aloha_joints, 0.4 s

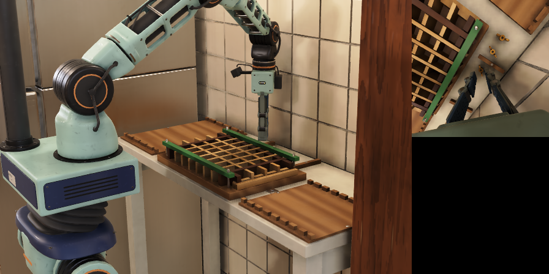R joints 4 52 30 77 -27 59 -108, 610 142 56, -1 1 -100, 66 75 0, 25. Torso joints 424. Base. Camera -465 -1295 590, 50 81 -29, 85 -53 -3
[0.076, 0.906, 0.523, 1.335, -0.465, 1.027, -1.893, 0.18, 0.424, 0.000, 0.000, 0.000]

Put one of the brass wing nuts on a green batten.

[0.062, 0.938, 0.503, 1.347, -0.483, 0.977, -1.870, 0.07, 0.424, 0.000, 0.000, 0.000]
